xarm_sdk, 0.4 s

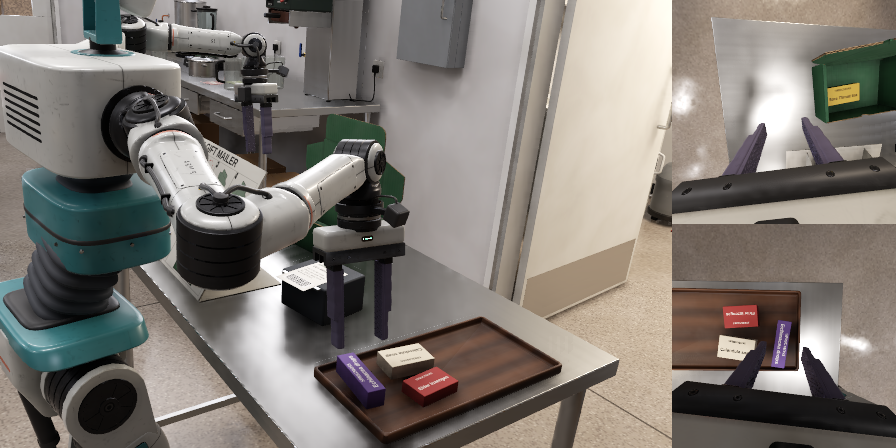R 233 -487 99, -4 -17 -99, -96 27 0, 62. L 577 260 183, 0 -14 -99, 1 -99 14, 62. Base. Camera -368 -1053 573, 65 68 -34, 74 -67 7
right.set_servo_cartesian([232.7, -486.8, 99.5, -179.8, -9.9, -105.9])
right.set_gripper_position(413)
left.set_servo_cartesian([577.3, 260.2, 183.3, 172.1, 0.1, 0.5])
left.set_gripper_position(414)
base.move(0.0, 0.0, 0.0)

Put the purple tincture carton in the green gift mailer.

right.set_servo_cartesian([237.0, -493.2, 50.2, -180.0, -9.9, -106.0])
right.set_gripper_position(240)
left.set_servo_cartesian([577.5, 260.0, 183.2, 172.1, 0.1, 0.5])
base.move(0.0, -0.1, 0.0)
